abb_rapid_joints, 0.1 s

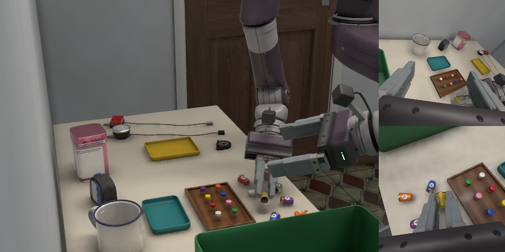R joints -17 60 36 99 -37 -58 157, 379 29 846, 33 64 -69, 93 -34 13, 17. L joints 32 7 84 85 -73 -68 -163, 416 177 1013, 71 -60 -36, -56 -80 22, 94. Torso joints 821. Camera 779 911 1394, -24 -89 -38, -96 27 -2
T_ROB_R: MoveAbsJ [-17.2,60.0,36.0,99.1,-37.2,-57.6,156.7], vmax, fine, tool0;
T_ROB_R: g_MoveTo 16.5;
T_ROB_L: MoveAbsJ [31.9,7.5,84.3,84.6,-73.3,-68.2,-163.0], vmax, fine, tool0;
T_ROB_L: g_MoveTo 94.0;
Set_torso [820.5];

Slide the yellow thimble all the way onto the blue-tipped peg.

T_ROB_R: MoveAbsJ [-19.0,56.3,39.4,100.1,-29.0,-59.7,136.7], vmax, fine, tool0;
T_ROB_R: g_MoveTo 11.7;
